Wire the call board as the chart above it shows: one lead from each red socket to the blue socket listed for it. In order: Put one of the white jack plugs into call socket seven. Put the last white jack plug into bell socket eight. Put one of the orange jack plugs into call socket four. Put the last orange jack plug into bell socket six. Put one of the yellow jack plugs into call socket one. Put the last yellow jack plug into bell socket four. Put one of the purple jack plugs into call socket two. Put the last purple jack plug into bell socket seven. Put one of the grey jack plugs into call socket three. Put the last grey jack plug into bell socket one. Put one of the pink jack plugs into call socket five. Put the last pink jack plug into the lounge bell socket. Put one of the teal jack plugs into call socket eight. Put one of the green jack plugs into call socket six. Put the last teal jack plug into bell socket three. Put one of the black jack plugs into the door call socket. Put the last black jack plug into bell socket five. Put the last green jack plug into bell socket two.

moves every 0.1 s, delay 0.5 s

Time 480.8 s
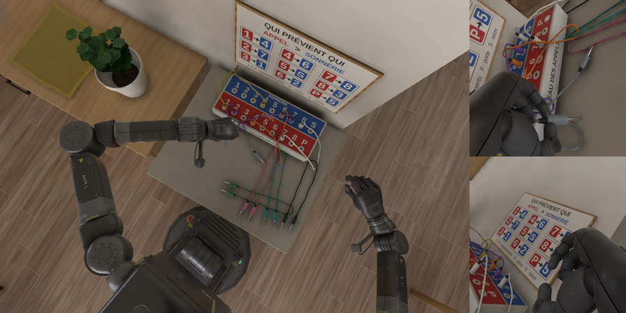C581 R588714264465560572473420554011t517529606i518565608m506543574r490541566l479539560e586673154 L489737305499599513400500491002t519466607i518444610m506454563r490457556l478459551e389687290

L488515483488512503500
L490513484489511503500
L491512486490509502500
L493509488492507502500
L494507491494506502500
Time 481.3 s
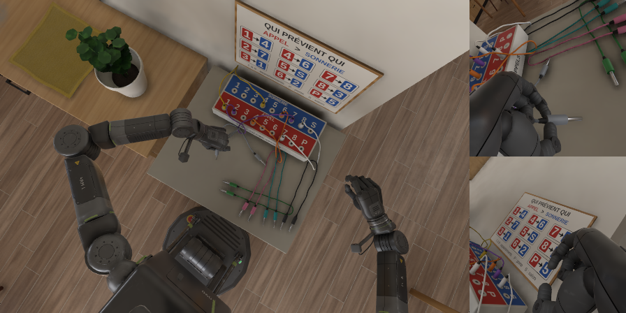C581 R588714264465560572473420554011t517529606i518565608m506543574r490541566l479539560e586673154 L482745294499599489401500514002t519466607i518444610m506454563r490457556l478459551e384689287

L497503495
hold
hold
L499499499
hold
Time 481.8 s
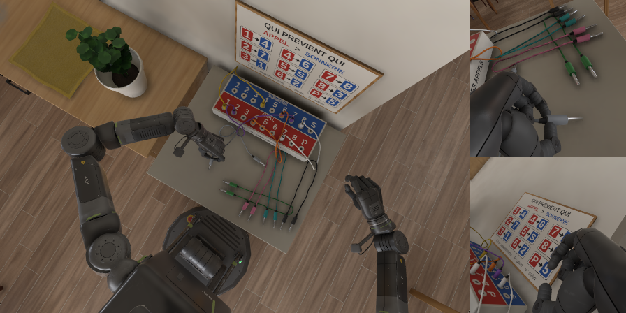C581 R588714264465560572473420554011t517529606i518565608m506543574r490541566l479539560e586673154 L477752286491596472405500531002t518466607i518444610m506454563r490457556l478459551e386693287

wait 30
L497500494499501500500
L494501489498503501500
L490502486496503502500
L488503484495503502500
L486505481495504502500
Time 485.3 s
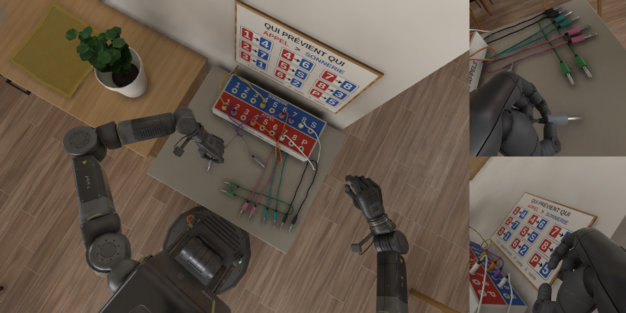C581 R588714264465560572473420554011t517529606i518565608m506543574r490541566l479539560e586673154 L476753286490595471405500532002t518466607i518444610m506454563r490457556l478459551e387694287

L485506479495505502500e495499498
L484508479494505503500
L486510481494505503500
L488511484495504503500
L490511486496504502500
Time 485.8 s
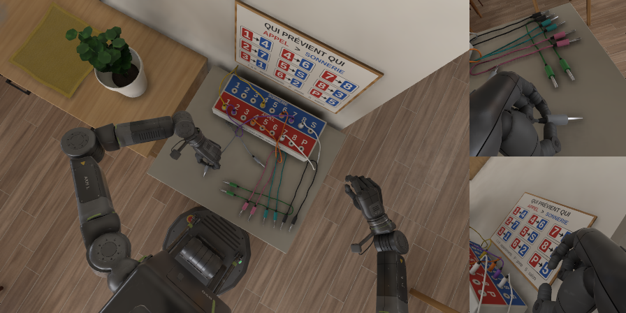C581 R588714264465560572473420554011t517529606i518565608m506543574r490541566l479539560e586673154 L473754280487593466407500536002t518466607i518444610m506454563r490457556l478459551e385695287

L493509490497503501500
L495508493497502501500
L497505496
hold
hold
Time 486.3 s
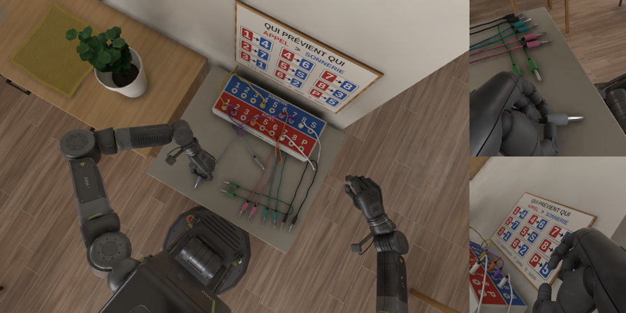C581 R588714264465560572473420554011t517529606i518565608m506543574r490541566l479539560e586673154 L465759269479588458411500545002t518466607i518444610m506454563r490457556l478459551e383696285

hold
Lt502477484i506525479m500501501r500500501
Lt501486492i504514489m500502504r500502503l501501502
Lt499499498i500498496m500500506r500502505l501501505
Lt499506501i499491498m500501506r500502508l501502507
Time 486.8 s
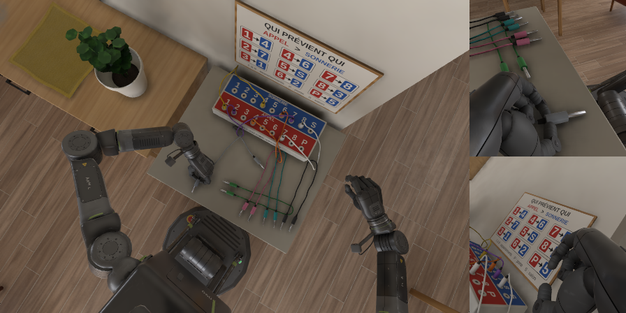C581 R588714264465560572473420554011t517529606i518565608m506543574r490541566l479539560e586673154 L463762267477586455412500547001t519466606i518444610m506454563r490457556l478459551e383697285

Lt498507502i499491499l500501506
Lt499507502i499493500m500500503r500501504
Lt500502500i500498500m500500505r500500502l500500502
Lt500499499
L500497500
L501492502500501500500i500501500
L503488504
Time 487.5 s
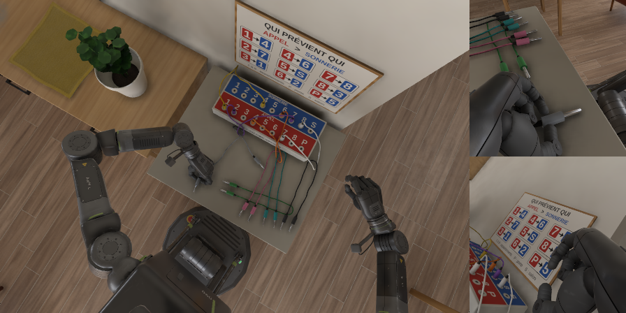C581 R588714264465560572473420554011t517529606i518565608m506543574r490541566l479539560e586673154 L463762267477586456412500547009t518470607i518436608m506456570r490460564l479461558e383697285

L506486508500502500500
L507487511500502500500
L508489512500502500500
L507492511500502500500
L506494509500502500500
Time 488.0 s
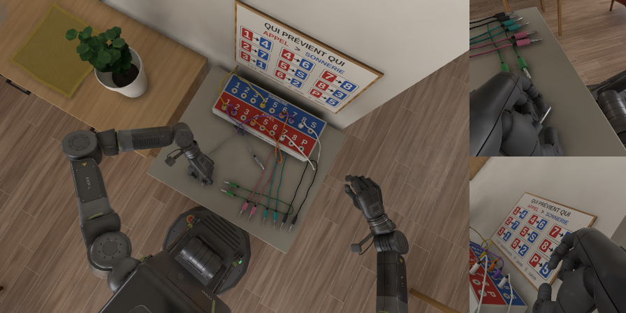C581 R588714264465560572473420554011t517529606i518565608m506543574r490541566l479539560e586673154 L463761267476587456412500548011t517471607i518434608m506457574r490460566l479461560e383697285

L504496507
L502498503
hold
hold
hold
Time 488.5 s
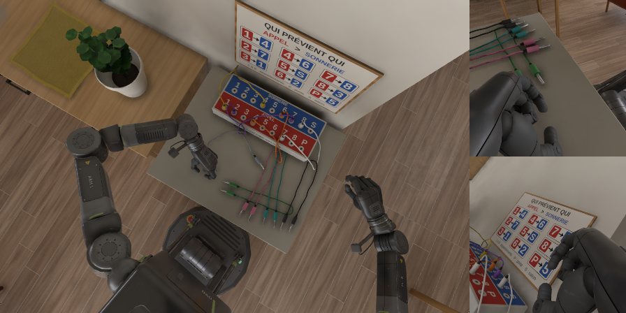C581 R588714264465560572473420554011t517529606i518565608m506543574r490541566l479539560e586673154 L467755273475586456414500551011t517471607i518434608m506457574r490460566l479461560e388697287

hold
hold
L500499499
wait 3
L502492501501496500500
L504484503501492500500
L509479506500488500500e495489501
L515477509499485500500
L521477513500483500500
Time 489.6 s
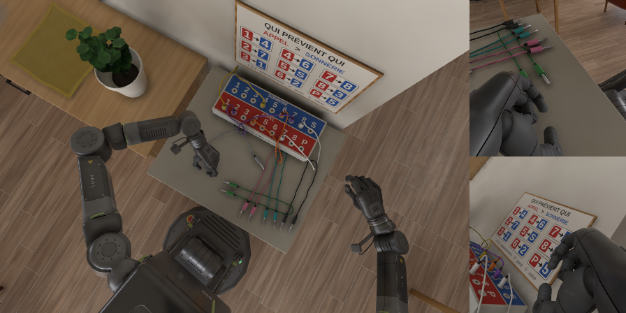C581 R588714264465560572473420554011t517529606i518565608m506543574r490541566l479539560e586673154 L468755275474586457414500551011t517471607i518434608m506457574r490460566l479461560e390697288

L524479515500482500500
L527482516500481500500
L529484517500481500500
L529487516500481500500
L530490516501481499500
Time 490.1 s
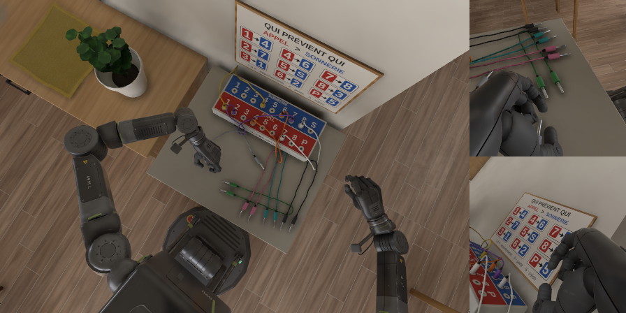C581 R588714264465560572473420554011t517529606i518565608m506543574r490541566l479539560e586673154 L472747277482586453407500537011t517471607i518434608m506457574r490460566l479461560e388693288

L531494515501481499500e513496505
L532498514500481500500
L531504512500481500500
L530511511501481500500
L527518507501481500500
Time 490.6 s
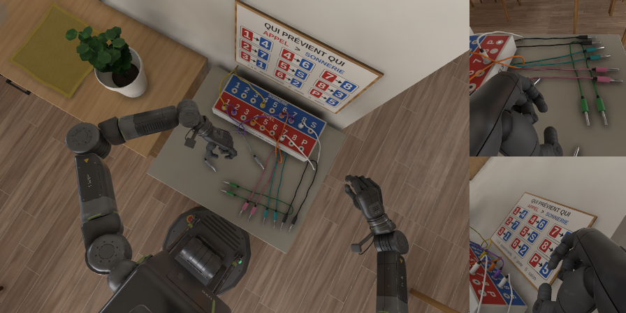C581 R588714264465560572473420554011t517529606i518565608m506543574r490541566l479539560e586673154 L488738287498586449400499503011t517471607i518434608m506457574r490460566l479461560e391692290

L523524503500481500500
L516526499500483500500
L510524497501486499500
L505520496501488499500
L503515496500491500500e502505499
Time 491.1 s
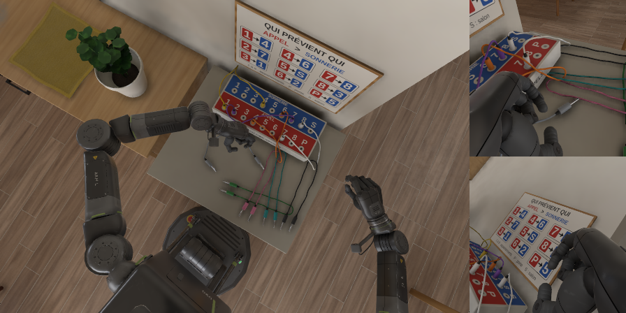C581 R588714264465560572473420554011t517529606i518565608m506543574r490541566l479539560e586673154 L505739295516587452405499468011t517471607i518434608m506457574r490460566l479461560e399691292

L501508497500495500500e503501500
hold
hold
hold
hold
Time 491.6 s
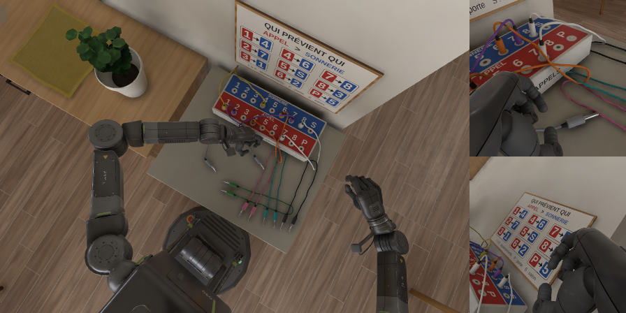C581 R588714264465560572473420554011t517529606i518565608m506543574r490541566l479539560e586673154 L514751295528587459417500444011t517471607i518434608m506457574r490460566l479461560e404695293

L504503494500503500500
L508507488500506500500
L511510485500507500500
L512512485500506500500
L508513489500504500500
L504513493
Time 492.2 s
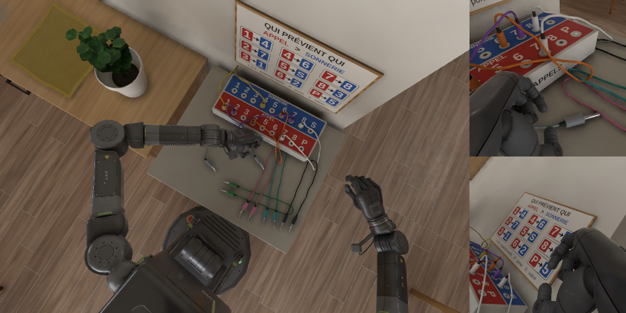C581 R588714264465560572473420554011t517529606i518565608m506543574r490541566l479539560e586673154 L515754295531587460421500439011t517471607i518435608m506457574r490460566l479461560e404695293

L501513496
L500513498
L499508500
hold
Lt499496500i500505500
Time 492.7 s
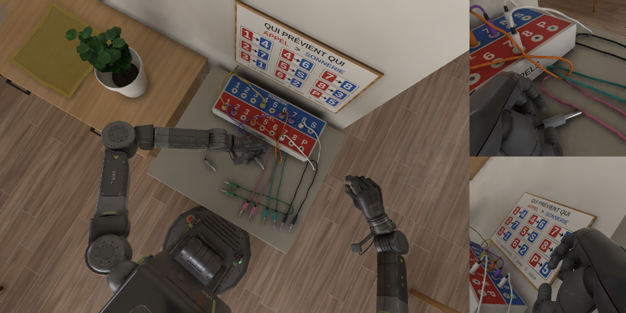C581 R588714264465560572473420554011t517529606i518565608m506543574r490541566l479539560e586673154 L520760288526587457415500447011t517471607i518435608m506457574r490460566l479461560e411699292

hold
hold
Lt499497501i500504501
Li500504501
Li500504501
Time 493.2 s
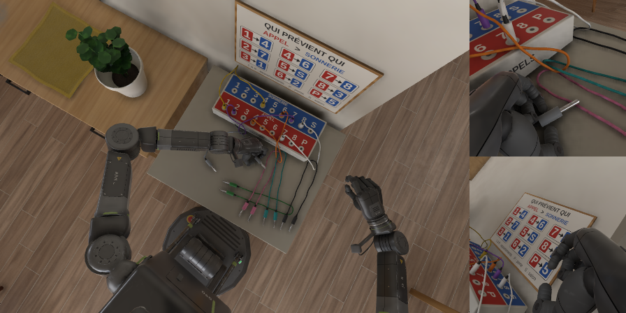C581 R588714264465560572473420554011t517529606i518565608m506543574r490541566l479539560e586673154 L521764287527586457415500447011t518471606i518435607m506457574r490460566l479461560e412701292

L498505498t500498498i501504498
Lt501487493i503513493m500500497r500500498l500500498
Lt502478487i505520486r500500497
Lt502476486i503522485m500500497l501500497
Lm500500497r500500497
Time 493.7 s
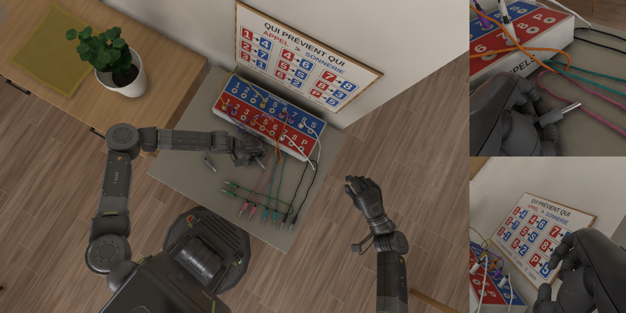C581 R588714264465560572473420554011t517529606i518565608m506543574r490541566l479539560e586673154 L521764288527586458415501447004t518468606i518440608m506457574r490460566l479461560e412701292

Lm500500497r500500497l501499498
Lt503477486m500500497l500500498
Lm500500497r500500497l500500498
hold
L498500499500501501500t503477486m500500497r500499497l500499498
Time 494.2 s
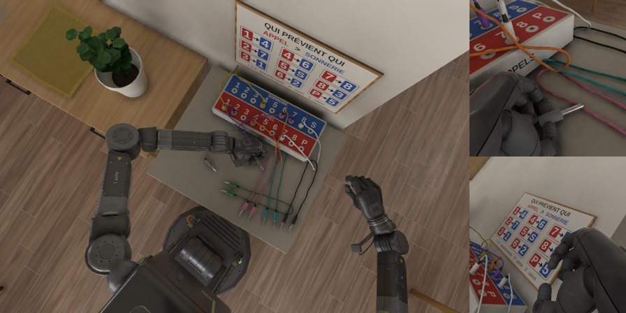C581 R588714264465560572473420554011t517529606i518565608m506543574r490541566l479539560e586673154 L521764287527586458415500447000t518465604i520443606m506456571r490460563l479461557e412701292

L498494497501502501500
L497486493502504501500t503477485i505523484m500500497l500499498
L496479487503506501500t503478486i505522485m500499498r499499498l500499498
L496478480503507502500t502482490i504519489m500499498e499486504
L495480475503507502500t502486493i503515492m500499498r499499498l500499498
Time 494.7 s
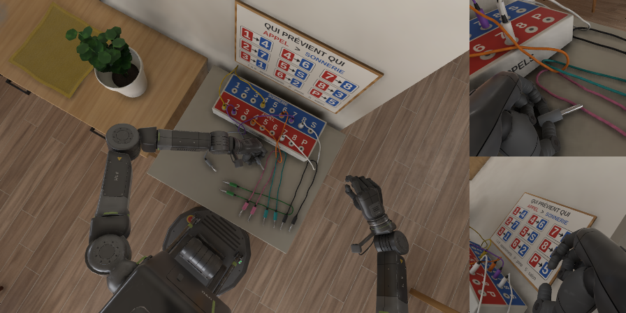C581 R588714264465560572473420554011t517529606i518565608m506543574r490541566l479539560e586673154 L521764287527587458415501448000t518465605i519443607m506456567r491460559l479460554e412701292

L494482473503507502500t501488495i502513493m500499498r500499499
L494484472504508502500t502486493i503515491m500499499r500498499
L494485470504508501500t502483490i501518488
L493487469504508501500t503485492i498514491m500500501
L492488469504508501500t504483490i501517488l500500501
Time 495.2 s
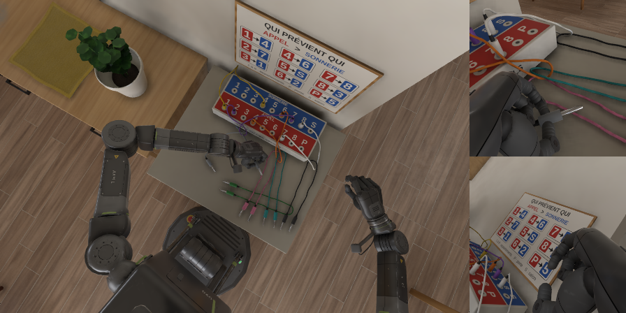C581 R588714264465560572473420554011t517529606i518565608m506543574r490541566l479539560e586673154 L520757281520589459410500456001t517465605i518443608m506455563r490458556l478459551e411697293

L492490469503508501500t504485492i502515490
L492491469503508501500t503486493i502514491
L491491469504508501500e508496501
L490492469504508501500e509495501
L490493469504507501500t503488494i501513492e509497501
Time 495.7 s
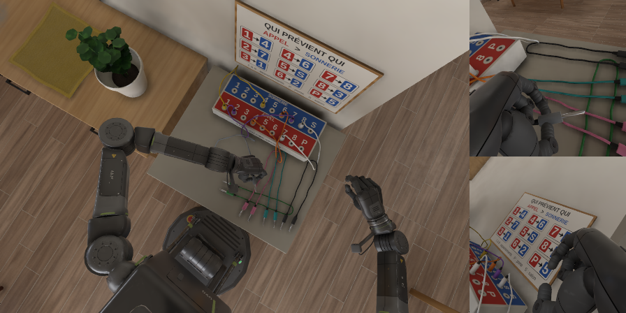C581 R588714264465560572473420554011t517529606i518565608m506543574r490541566l479539560e586673154 L516749266512592464405500469001t516465606i519443609m506454562r490457555l478458550e411694294

L490495471503507501500
L490496474503507501500
L491497479503505500500
L492498484502504500500r500500501
L494499489501503500500
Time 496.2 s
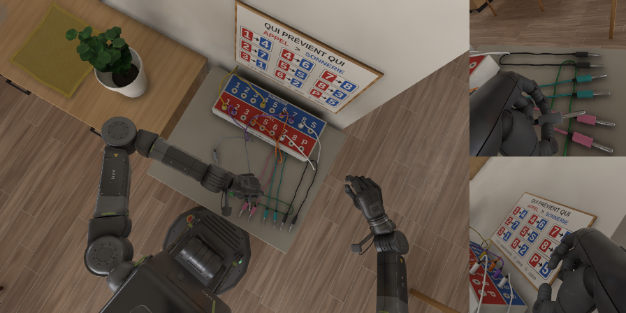C581 R588714264465560572473420554011t517529606i518565608m506543574r490541566l479539560e586673154 L512745249506595469401500483001t516465606i520443609m506454562r490456555l478458551e413692294

hold
hold
L499499500
hold
L499494502502499500500
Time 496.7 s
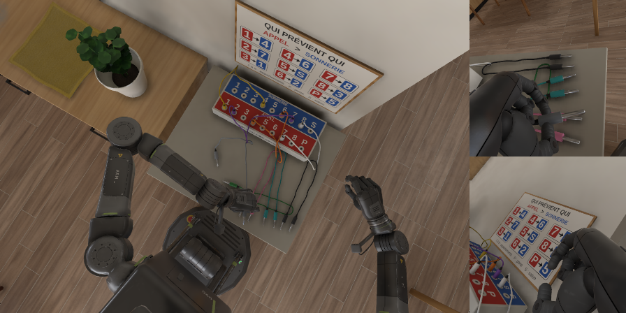C581 R588714264465560572473420554011t517529606i518565608m506543574r490541566l479539560e586673154 L508744239502596474400500492002t516465606i520443609m506454562r490456555l478458551e417693294

L499486506506498500500
L499478513510497501500
L499474520513497501500
L499474528515496502500t503486493i501514491
L499475535517495502500t503487494i501513492e502473502
L499478539518495502500t503486493i501514491e501474501
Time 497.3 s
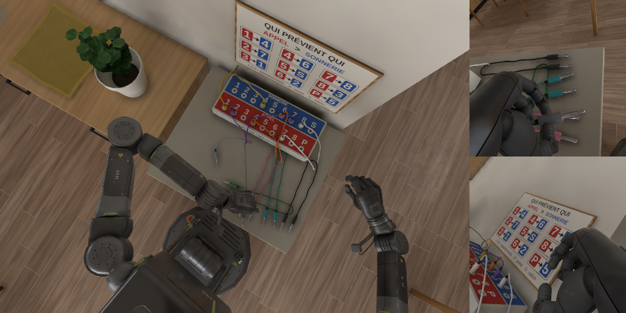C581 R588714264465560572473420554011t517529606i518565608m506543574r490541566l479539560e586673154 L507743238502597475400500493002t516465606i520443609m506454562r490457556l478458551e417692295

L499482541519495503500t503488494i501513492
L500485542519495503500
L500487542518495503500t503486493i502514491
L499489543518495504500i503513492
L499491543518495504500t502487494
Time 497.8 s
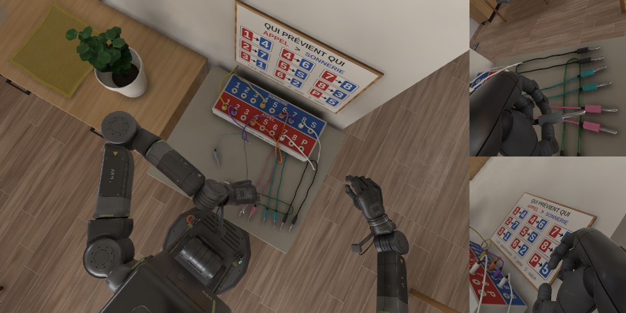C581 R588714264465560572473420554011t517529606i518565608m506543574r490541566l479539560e586673154 L507731251500600499401500486001t516465606i520443609m506454562r490457556l478458551e419681296

L500493544518495504500e504489499
L500495545518495505500t502486493e506491499
L500496544518495505500t503483491i504516489
L500499545518495505500t503481490i504518488
L500500545518495506500t504479488i505520486
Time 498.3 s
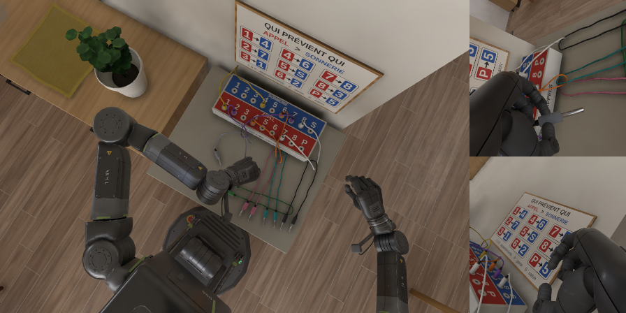C581 R588714264465560572473420554011t517529606i518565608m506543574r490541566l479539560e586673154 L506723276492595532403500477002t516465606i519443608m506454562r490457556l478458551e419673296

L500503544517495506500t504477486i505522484
L500506544517495506500t505475484i506524482e513502499
L500509544517495506500
L500513537516496506500
L499521527514496506500
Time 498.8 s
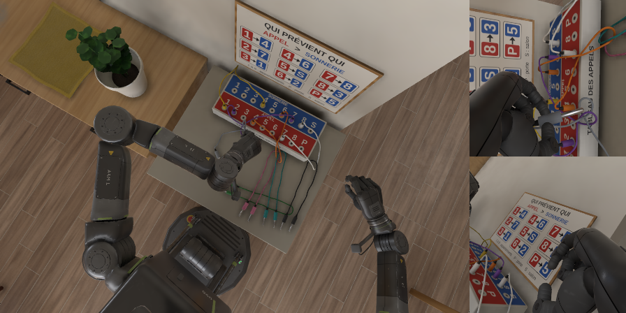C581 R588714264465560572473420554011t517529606i518565608m506543574r490541566l479539560e586673154 L506721301480578559405500467001t516465606i518443608m506454562r490457556l478458551e421670296

L499524516512497505500
L500522506509498504500
L500516500506499502500t504477485i505522483
L499507499t504481489i504519487m500500499r500500499l500500499
Lt503485492i503515490r500499498l500499498
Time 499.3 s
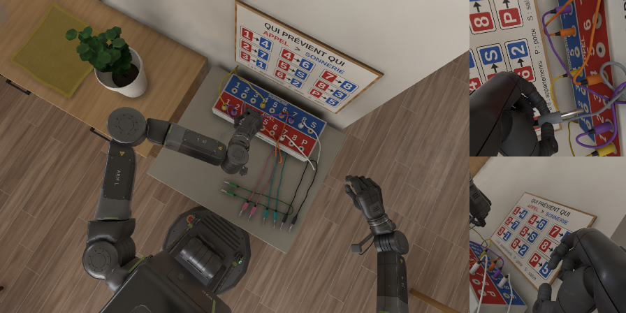C581 R588714264465560572473420554011t517529606i518565608m506543574r490541566l479539560e586673154 L506724325465554577409500459001t516465606i518443608m506454562r490457556l478458551e427672296

L499499500500500500500t503488494i503513492l500500499
Li502513492
L499500499501500498500m500500501r500501501e501499500
L498500500503500494500e499501500
L498500500504500491500
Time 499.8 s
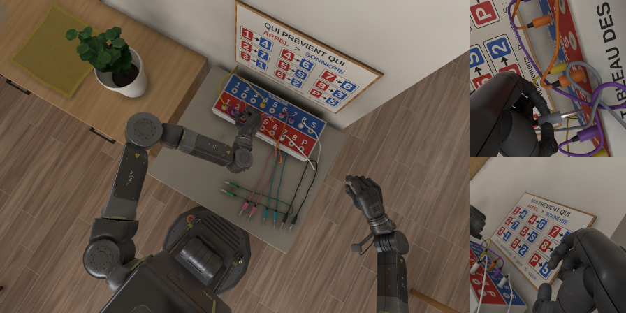C581 R588714264465560572473420554011t517529606i518565608m506543574r490541566l479539560e586673154 L506733330459540582411500455001t515465606i519443608m506454562r490457556l478458551e434679295

L498500500504500491500
L498502500504500493500
L499504500
L499507500
L499507499
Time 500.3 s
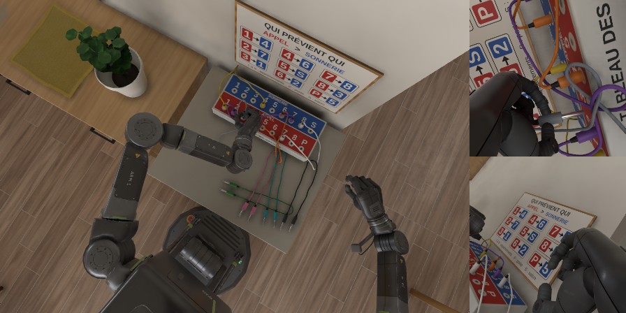C581 R588714264465560572473420554011t517529606i518565608m506543574r490541566l479539560e586673154 L506734330460539583411504455002t516465606i520443609m506455562r490457555l477458550e434679295

L499505498
hold
Lt502486493l501500501
L498499500t503484491i502516489
Lt502487494i501513492
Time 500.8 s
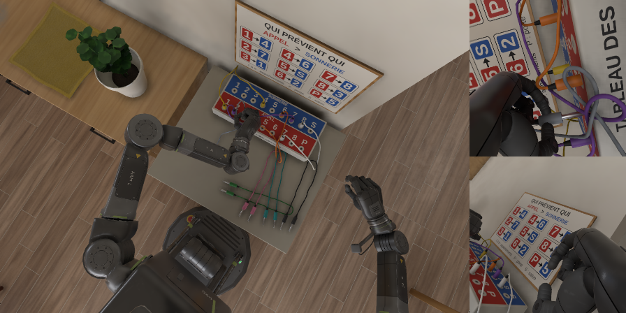C581 R588714264465560572473420554011t517529606i518565608m506543574r490541566l479539560e586673154 L506736330464539585412515456002t516465606i520443609m506454562r490457555l478458550e433683295

hold
hold
L499498500
hold
hold
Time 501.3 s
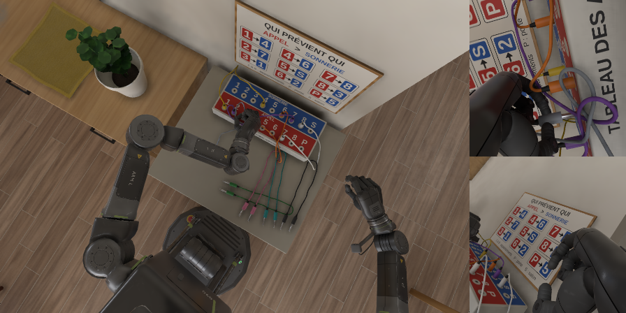C581 R588714264465560572473420554011t517529606i518565608m506543574r490541566l479539560e586673154 L506737330464539585412515456001t516465606i520443609m506454562r490457556l478458550e433684294

hold
L498503500
L498507500
L498509499
L498509499
L497511499t504485493i503515491
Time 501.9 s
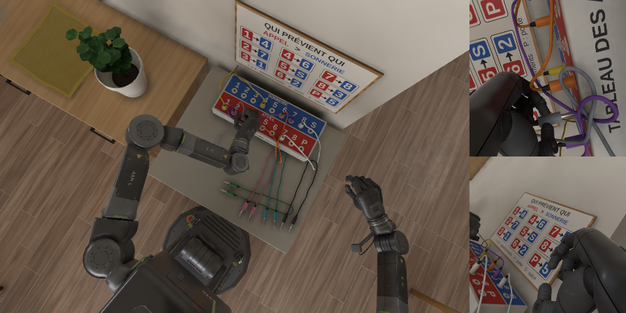C581 R588714264465560572473420554011t517529606i518565608m506543574r490541566l479539560e586673154 L505737330464539585412515456002t515465606i518443608m506454562r490457556l478458551e433684295

L496513499t505483491i504517489
L496513499t505480489i504519487e503504499
L495516499t506478487i505521485
L495518499t507477485i506523482
L494520499t507476484i506524481
